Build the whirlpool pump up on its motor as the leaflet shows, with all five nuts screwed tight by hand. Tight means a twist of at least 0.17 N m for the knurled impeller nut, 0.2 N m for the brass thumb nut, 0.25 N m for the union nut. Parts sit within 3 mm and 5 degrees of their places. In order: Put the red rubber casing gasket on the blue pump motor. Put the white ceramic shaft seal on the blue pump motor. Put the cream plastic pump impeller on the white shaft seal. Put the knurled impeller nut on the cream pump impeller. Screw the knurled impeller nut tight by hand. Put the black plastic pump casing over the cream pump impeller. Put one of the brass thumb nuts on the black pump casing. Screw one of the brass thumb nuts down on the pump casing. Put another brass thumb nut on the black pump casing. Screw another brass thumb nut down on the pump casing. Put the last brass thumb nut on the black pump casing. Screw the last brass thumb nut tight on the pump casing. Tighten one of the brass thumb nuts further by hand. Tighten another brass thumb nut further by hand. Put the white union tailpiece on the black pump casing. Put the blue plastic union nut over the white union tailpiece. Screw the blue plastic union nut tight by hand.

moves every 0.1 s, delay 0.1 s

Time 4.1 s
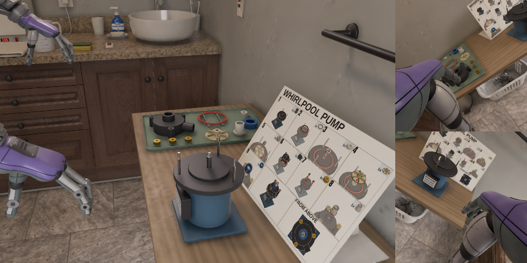C527 R440592367500600500598500522096t515488623i521606624m504606625r487607622e374594326 L389571510500600500403500478096t515512623i521394624m504394625r487393622e308565490

hold
Lm500502500
Li498500500m500519499r500511501
Li496500500m500544485r500542494
Li495500500m502554462r502563467
Lm502540457r503550448
Li498500500m502517470r502522457
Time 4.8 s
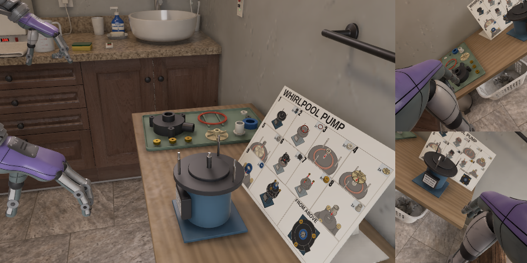C527 R440592367500600500598500522096t515488623i521606624m504606625r487607622e374594326 L389571510500600500403500478076t515512623i517395624m505448598r488451601e308565490

Lr501502478
Lm500501494r500500492
Lm500500495r500500496
Lr500500498 B500501499
B501503497
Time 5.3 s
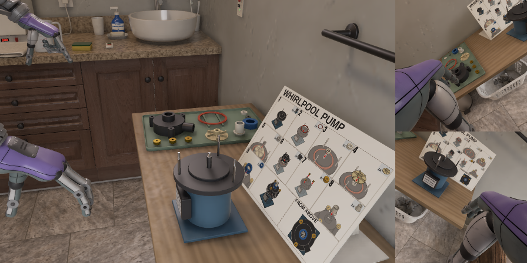C527 R440592367500600500598500522096t515488623i521606624m504606625r487607622e374594326 L389571510500600500403500478072t515512623i515394624m506457575r490460566e308565490

B501506495
B502509492
B503512489
B504515486
B504518483
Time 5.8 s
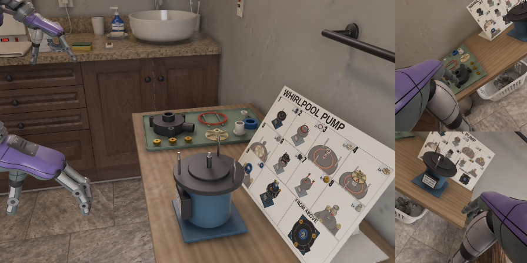C527 R439592368500600500598500520096t515488623i521606624m504606625r487607622e373594329 L393570513500600500402500480072t515512623i515394624m506457574r490460566e310565494

B505520481
B506523478
B507525476
B507528473
B508530471
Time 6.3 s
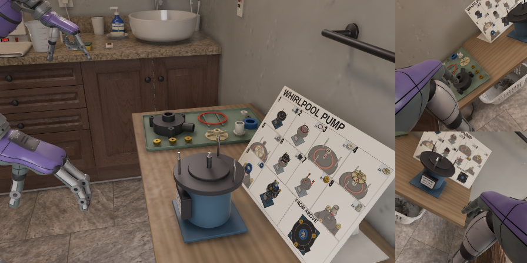C527 R438592372500600500599500512096t515488623i521606624m504606625r487607622e369594337 L403570520500600500401500488072t515512623i515394624m506457574r490460566e319565507

B508532470
B509534468
B509536466
B510537465
B510539464
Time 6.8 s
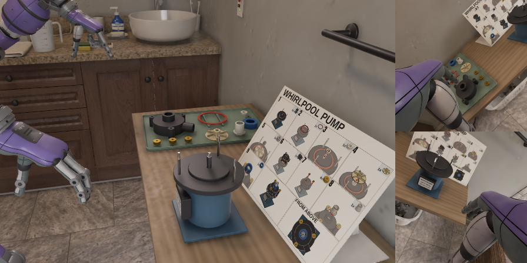C527 R437592378500600500600500501096t515488623i521606624m504606625r487607622e365594351 L419571529500600500400500499072t515512623i515394624m506457574r490460566e333565525

B510539463
B511541461
B511541461
B511541461
B511541461
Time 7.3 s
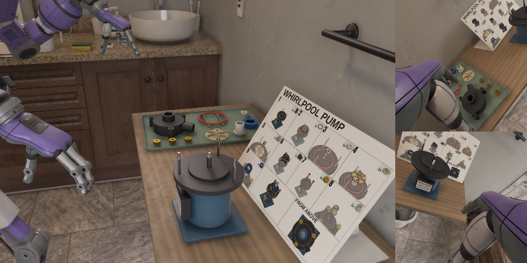C527 R437592386500600500599500487096t515488623i521606624m504606625r487607622e361594369 L439571538500600500401500513072t515512623i515394624m506457574r490460566e353565545

B511542461
B511542460
B511541460
B511541461
B511540462
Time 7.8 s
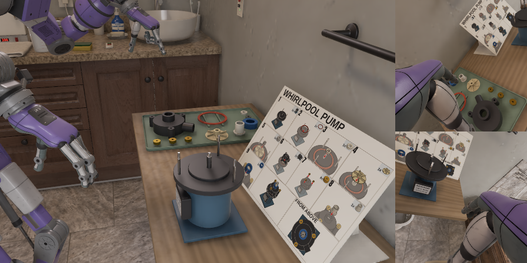C527 R437592394500600500596500473096t515488623i521606624m504606625r487607622e360594387 L461571544500600500404500526072t515512623i515394624m506457574r490460566e377565563

B511539464
B510538464
B509536466
B509534467
B508532470
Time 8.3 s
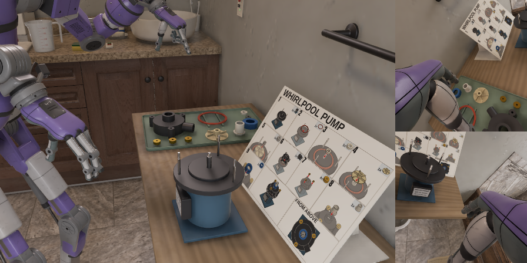C527 R439592401500600500592500461096t515488623i521606624m504606625r487607622e362594405 L482571547500600500408500539072t515512623i515394624m506457574r490460566e402565577

B508530471
B507528473
B507526475
B506524478
B505521481
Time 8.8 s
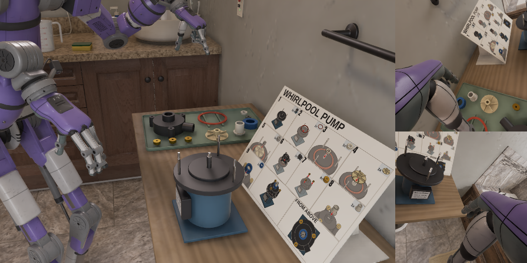C527 R441592406500600500588500452096t515488623i521606624m504606625r487607622e364594418 L498571547500600500412500547072t515512623i515394624m506457574r490460566e422565585

B505519482
B504516484
B503513488
B502510491
B502507494
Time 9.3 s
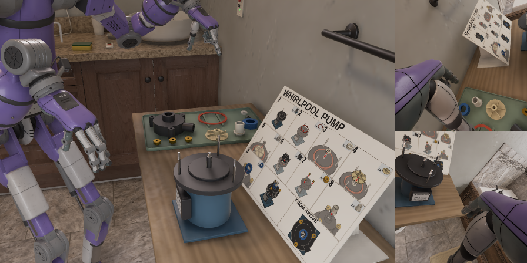C527 R442592409500600500585500448096t515488623i521606624m504606625r487607622e367594426 L507571547500600500415500552072t515512623i515394624m506457574r490460566e434565589

B501504496
hold
hold
hold
L500501500
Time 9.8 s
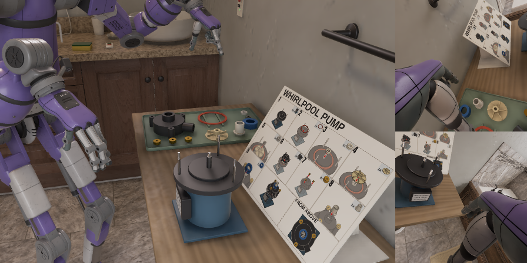C527 R442592409500600500585500447096t515488623i521606624m504606625r487607622e367594427 L508571547500600500415500553072t515512623i515394624m506457574r490460566e436565590

L502504502500497501500
L504511506499491503500
L507519510499483505500e497510493
L509528513499476506500e496516488
L510535515499470507500e495519484
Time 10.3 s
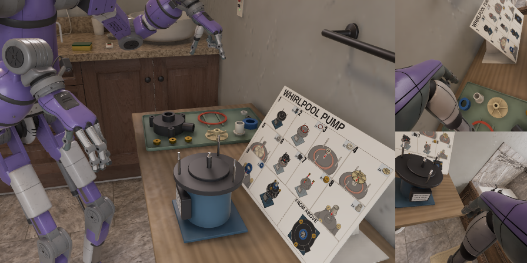C527 R442592409500600500585500447096t515488623i521606624m504606625r487607622e367594427 L510576550495600498408496539072t515512623i515394624m506457574r490460566e435567589

L509541516500465507500e493521482
L508546516500462506500e492522480
L505548514501461505500e492523477
L502549512503460504500e492523474
L500547509504460502500
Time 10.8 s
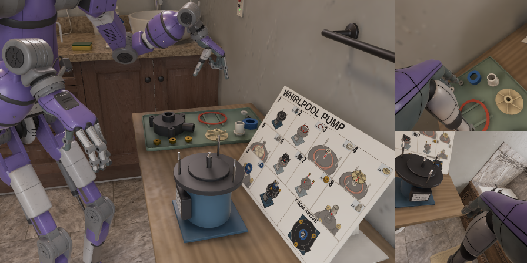C527 R442592409500600500585500447096t515488623i521606624m504606625r487607622e367594427 L513598557487599491404485477072t515512623i515394624m506457574r490460566e432577580

L498543505506462500500
L496537501507466497500
L496530498507471495500
L496523496506476495500
L497516495506481495500
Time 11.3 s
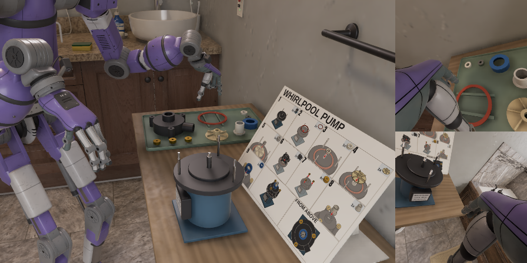C527 R442592409500600500585500447096t515488623i521606624m504606625r487607622e367594427 L512617558494600495434492426072t515512623i515394624m506457574r490460566e429587565

L498511495505487496500
L499506497503492497500
L499503499
hold
hold
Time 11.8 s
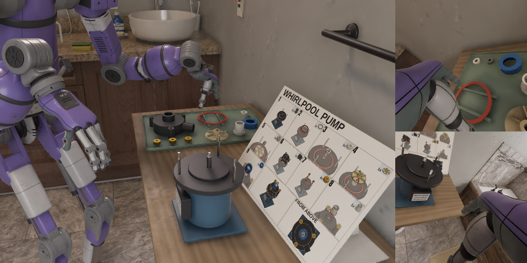C527 R442592409500600500585500447096t515488623i521606624m504606625r487607622e367594427 L512621557500600500447500415072t515512623i515394624m506457574r490460566e428591558

L500500500500500500500
Lt500499500i500501500
R498500496 L500496500t500494502i500506502
R494500490 L500491500t500489501i500511501
R488500481 L500485500501500500500t500486500i500515498
R483500472 L499480500t500489498i500512496e506497505
R478500463 L499478500t500491493i500510489e507497506
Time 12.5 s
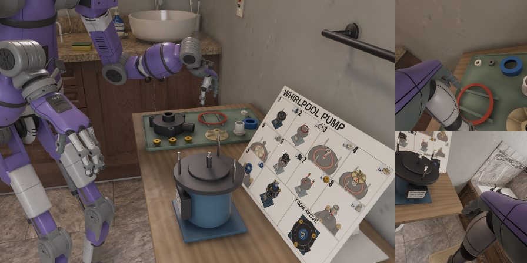C527 R439592404500600500585500447096t515488623i521606624m504606625r487607622e365593426 L512617557500600500447500415050t515499624i515410624m506457574r490460566e429590559

R475500458 L499479500t500489486i500511485e507497505
R473500455 L499483501t501490485i501510488
R473500454 L499486501500500500500t501490489i501510494
R475500458 L499495501t501488495i501509498
R477500462 L499505501t500496498i501502498
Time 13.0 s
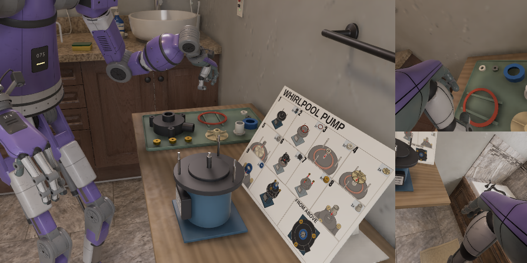C527 R426592382500600500585500447096t515488623i521606624m504606625r487607622e353590419 L511608557500600500447501415025t517482607i516427608m506457574r490460566e432589561

R482500471 L499515501t500501500i500501500
R487500479 L499520500t500499500i500501501
R493500489 L499524500i500503501
L499527501t500496500i500502500
L500528501t500496499i501505498
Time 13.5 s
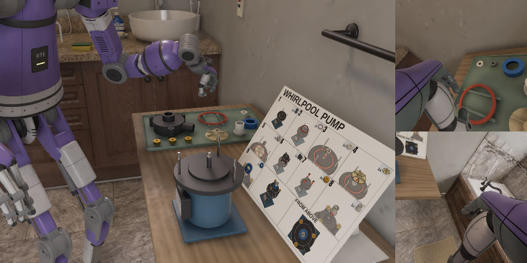C527 R419592371500600500585500447096t515488623i521606624m504606625r487607622e348586415 L510617558500600500447500415018t517477607i517431608m506457574r490460566e429590560

R501500500 L500528500t500501500i500500499
L500527499t500501500i500499500
L500525500t500499500e494501500
L500521500
L500518500
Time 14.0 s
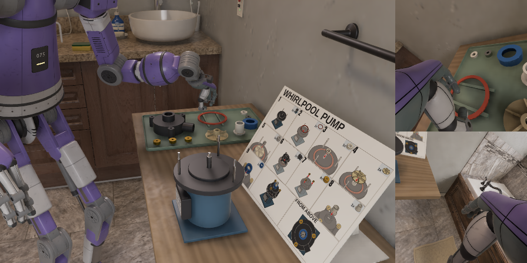C527 R420592371500600500585500447096t515488623i521606624m504606625r487607622e348586415 L510631558500600501447500415016t517475606i517432607m506457574r490460566e425591558

L500515500
L500512500
L500507500
hold
L500501500
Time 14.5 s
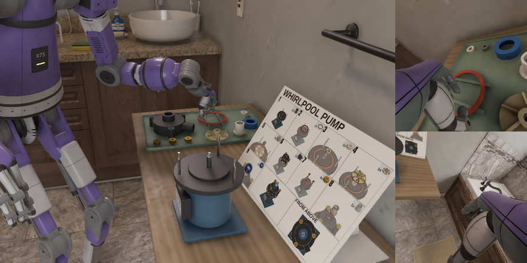C527 R420592371500600500585500447096t515488623i521606624m504606625r487607622e348587415 L510637558500600500447500415015t517474606i517431608m506457574r490460566e424592557

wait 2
L500505499
L500513497
L501519497
L501522498
L500521499
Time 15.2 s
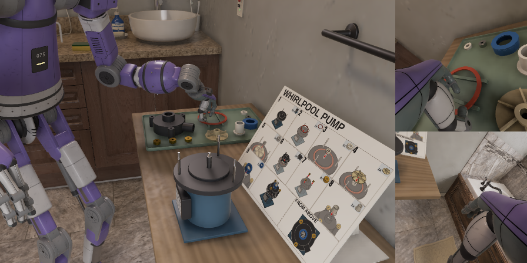C527 R420592371500600500585500447096t515488623i521606624m504606625r487607622e348587415 L511641557500600501447500415015t517474606i517431608m506457574r490460566e424592556

L499519499
L500512500
hold
Lt501501501
hold
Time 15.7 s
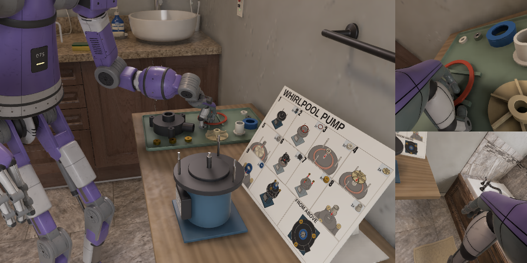C527 R419592371500600500585500447096t515488623i521606624m504606625r487607622e348586415 L511648557501600501447501415015t516474606i517432607m506457574r490460566e424593554

hold
R500500500 L499499498i499499502
L498492495
L498490495t501501501
hold
Li500501499
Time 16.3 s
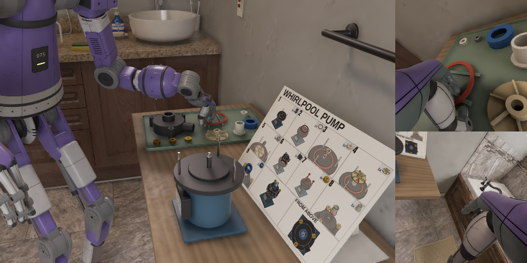C527 R420592371500600500585500447096t515488623i521606624m504606625r487607622e348587415 L510645555500600500447501415016t517475607i517431609m506457574r490460566e424593554

Lt500498499i501502499
Lt500494499i501506499
hold
Lt500497500i500505500
Lt500499500i500505500
Lt500499500i501505500
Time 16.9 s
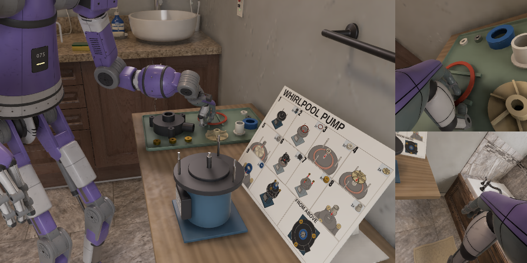C527 R419592371500600500585500447096t515488623i521606624m504606625r487607622e348586415 L510645555500600501447500415008t518470606i518437608m506457574r490460566e423593554

Lt500498500i501505500
Lt500496500i501505500
Lt500496500i500505500
Lt500496500i500505500
Lt500497500i501505500
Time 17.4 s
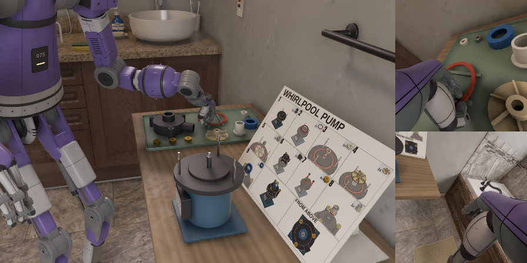C527 R419592371500600500585500447096t515488623i521606624m504606625r487607622e348586415 L510645555500600501447501415001t518466606i519444608m506457574r490460566e424593554

Lt500500499i500502499
Lt500498498i500503497m500500499r500500498
Lt501496497i501505496m500500497r500500497
Li501504497m500500497r500500497
L500498500t501494498i501505498m500500497r500500497
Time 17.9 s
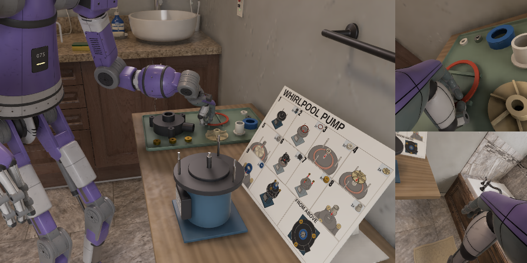C527 R420592371500600500585500447096t515488623i521606624m504606625r487607622e348587415 L510645555500600500447500415000t517466606i519446607m506457573r490460564e424593554

L500495500m500500497r500500497
L500492500t501494497m500500497r500500497e501498505
L500490500m500500497r500499497
L500488500
L500487500i501506497m500500497r500499497
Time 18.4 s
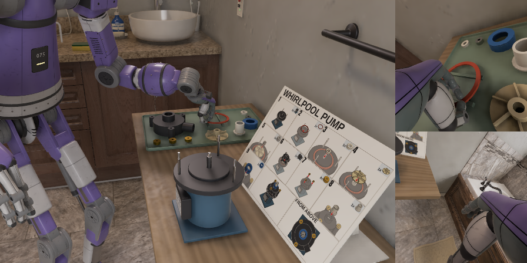C527 R420592371500600500585500447096t515488623i521606624m504606625r487607622e348586415 L510642555500600501447501415000t517465606i519446608m506457568r490460559e424592555

L500489500
hold
Lm500499498r500499499
hold
hold
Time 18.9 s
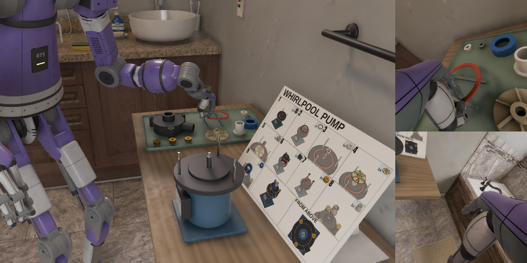C527 R419592371500600500585500447096t515488623i521606624m504606625r487607622e348586415 L510638555500600501447500415000t517465606i519446609m506456564r490458556e424592556

L500491497500502500500
L500478493500504500500
L498470485500507500500
L497468477500509500500
L496470470500510500500
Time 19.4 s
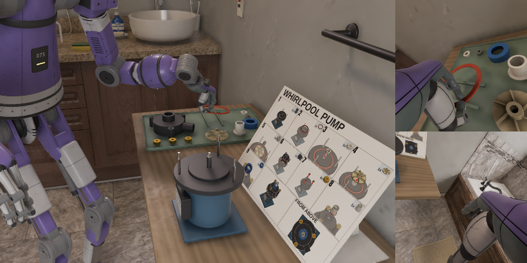C527 R420592371500600500585500447096t515488623i521606624m504606625r487607622e348586415 L510629551500600500441501419000t517465606i519446609m506456563r490458556e424592556

L496473466500510500500e509500497
L496476463500510501500
L496478463500510501500
L495479461499510500500
L495481461499510500500
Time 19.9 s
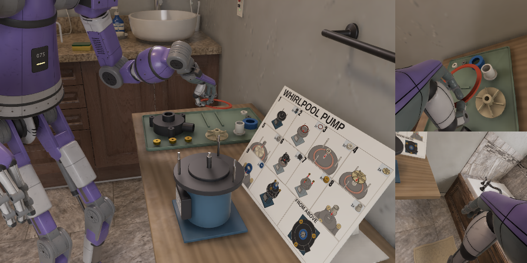C527 R420592371500600500585500447096t515488623i521606624m504606625r487607622e348586415 L508616533500600501428501431000t517465606i519446609m506456563r490458556e428592554

L495481460500510501500
L496482460500510501500
L495483460500509500500e517501484
L495484460500510500500
L495484459499510500500e513501475
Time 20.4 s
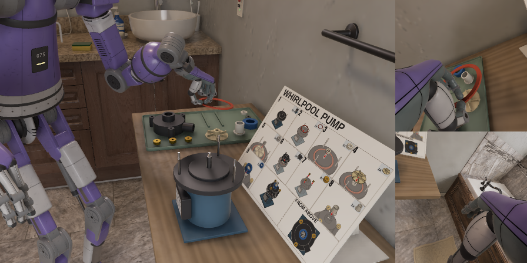C527 R420592371500600500585500447096t515488623i521606624m504606625r487607622e348586415 L505607512501600501417501444000t517465606i519446609m506456563r490458556e435593546

L495485459499510501500e510501470
L495485457500510500500e507501466
L495486458500510500500e504501463
L495487458499510500500e500500461
L495487458499510500500e500498462
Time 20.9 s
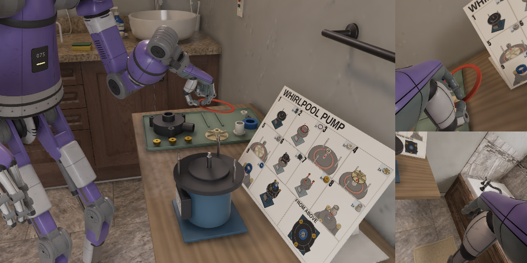C527 R419592371500600500585500447096t515488623i521606624m504606625r487607622e348586415 L503599491500600500409500460000t517465606i519446609m506456563r490458556e440594531

L495487458500510500500t502495498i501506495m500499499r500499500e502496465
L495488457500510500500e504494468
L495489458500510500500
L495489458499510500500
L494490457499510500500
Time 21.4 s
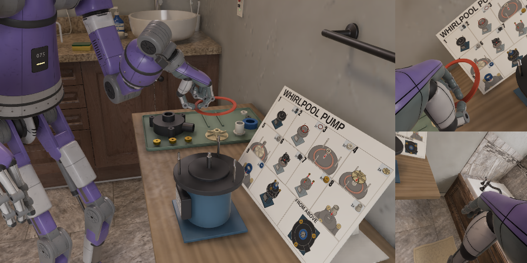C527 R420592371500600500585500447096t515488623i521606624m504606625r487607622e348586415 L500593470500600500403500476000t518466607i519447607m506455562r490457556e442592513

L495490458500510500500e511490479
L495491457500510500500e516488482
L495492457500510500500t502493497i501505498e520486485
L494494456499510500500e521485485
L494495456499510500500e522483486
